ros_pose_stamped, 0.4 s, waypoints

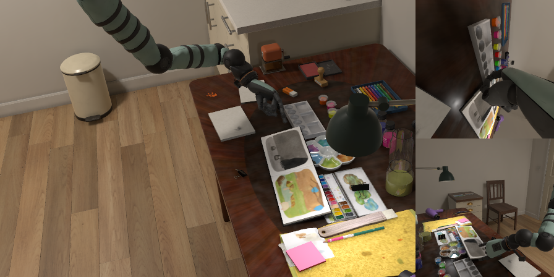R 487 -39 59, -23 -74 -63, 97 -16 -17, 0, tips 33 78 95, 26 110 121, 5 40 64, -11 37 59, -37 91 107. Base. Camera 137 -1585 1130, 7 81 -58, 98 -18 -13
pose: {position: {x: 0.4866, y: -0.0390, z: 0.0590}, orientation: {x: 0.664, y: 0.611, z: -0.373, w: 0.216}}
gripper: {position: 0.0000}
thumb: {thumb_x: 0.0330, thumb_y: 0.0782, thumb_z: 0.0954}
index: {index_x: 0.0265, index_y: 0.1104, index_z: 0.1213}
middle: {middle_x: 0.0050, middle_y: 0.0400, middle_z: 0.0642}
ring: {ring_x: -0.0112, ring_y: 0.0374, ring_z: 0.0589}
little: {little_x: -0.0372, little_y: 0.0906, little_z: 0.1073}
base: {forward: 0.0000, left: 0.0000, turn_left: 0.000}

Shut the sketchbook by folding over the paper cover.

pose: {position: {x: 0.4867, y: -0.0431, z: 0.0289}, orientation: {x: 0.646, y: 0.587, z: -0.413, w: 0.259}}
thumb: {thumb_x: 0.0333, thumb_y: 0.0781, thumb_z: 0.0961}
index: {index_x: 0.0268, index_y: 0.1102, index_z: 0.1214}
middle: {middle_x: 0.0050, middle_y: 0.0400, middle_z: 0.0641}
ring: {ring_x: -0.0115, ring_y: 0.0376, ring_z: 0.0593}
little: {little_x: -0.0389, little_y: 0.0968, little_z: 0.1054}
